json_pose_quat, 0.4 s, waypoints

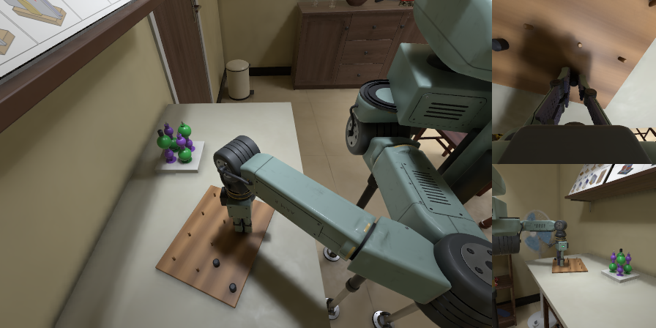R 506 224 32, 0 0 -100, 17 -98 0, 14. Base. Camera 392 511 583, 22 -65 -72, -96 -28 -4
{"arm": {"position": [0.506, 0.224, 0.032], "rotation": [0.002, 0.996, 0.087, -0.002], "gripper": 0.014}, "base": [0.000, 0.000, 0.000]}

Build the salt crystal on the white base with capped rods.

{"arm": {"position": [0.531, 0.210, 0.072], "rotation": [0.000, 0.996, 0.084, 0.001], "gripper": 0.007}}
